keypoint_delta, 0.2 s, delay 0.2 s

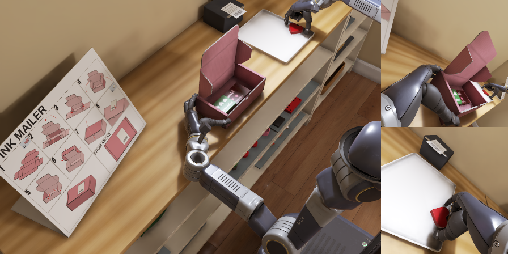R 424 997 1286, 0 100 0, -75 0 66, 50, tips 15 2 124, 15 91 126, 6 43 74, -10 40 66, -22 39 59. L 77 965 833, 64 22 73, 74 6 -67, 96, tips 15 22 118, 21 -115 119, 4 -112 122, -13 -110 120, -29 -106 101. Base. Camera 1816, 1 79 62, 100 -1 0

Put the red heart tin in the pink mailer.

R500500500492500507508499493t500509500i500493500m500500499r500500500l500500500 L500500500500500500500500500t499492503i500509504m500504501r501507502l500500500 B500500500
